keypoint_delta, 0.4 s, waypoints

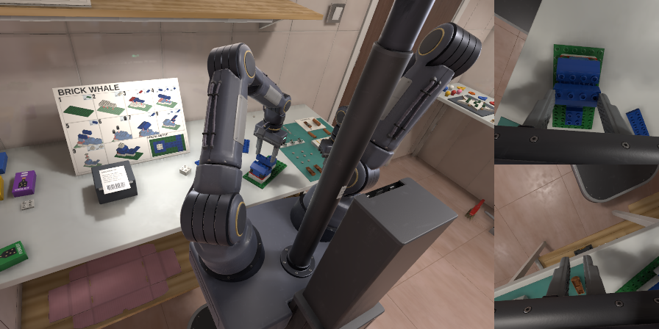R 380 629 783, 0 100 0, -99 0 -16, 17. L 157 644 850, 0 100 0, -80 0 59, 56. Base. Camera 1551, 9 63 77, 99 -13 0

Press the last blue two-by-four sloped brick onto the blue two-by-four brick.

R500500500 L499515499503501498496501504 B500500500
